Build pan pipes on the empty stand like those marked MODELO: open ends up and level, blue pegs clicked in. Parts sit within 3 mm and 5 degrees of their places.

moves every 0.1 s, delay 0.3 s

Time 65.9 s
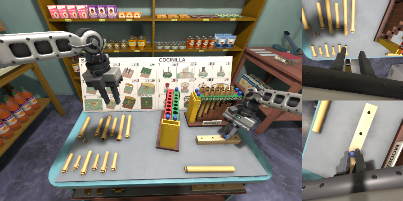C538 R586623337467591477443500582014e605542285 L466575342512599498598488483032e408517293 E500539

R500491500500500500505 L505503495499496499500
R500480500 L511507489498492499500
R500470500 L516511484497488499500
R498464501500501500500 L521513480496485499500
R493462505500506501500 L524515478496482498500
R486463510500511501500 L525516478496481498500
R477463516500515500500e498481503 L525516479495481498500e503503502
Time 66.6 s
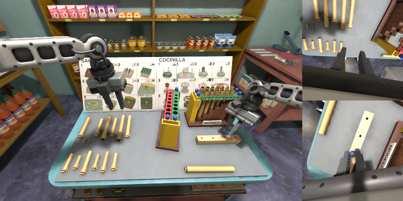C538 R586614337467592477444500583014e608538283 L471579337514599497599486497032e408518293 E500539

R470462521500517500500 L526516479495481498500e509502505
R466462523499517500500 L526517480495481498500
R466464525500517501500 L526517481495481498500
R464466526500518501500 L527517482495481498500
R463468527500518500500 L527516483496480499500
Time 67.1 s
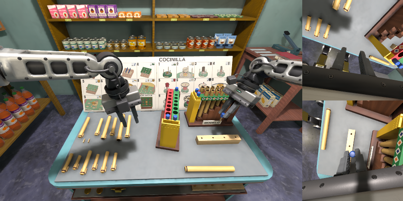C539 R575593345462592486465500594014e609528283 L485587325519598494593484533032e411520295 E500539

R461472528500518500500 L527517484496480499500
R459476529500518500500 L527518485496481498500
R457482530500519500500 L528518486495481498500
R456487532501519500500 L528517487495481498500
R456493532501518500500 L528517489496481498500
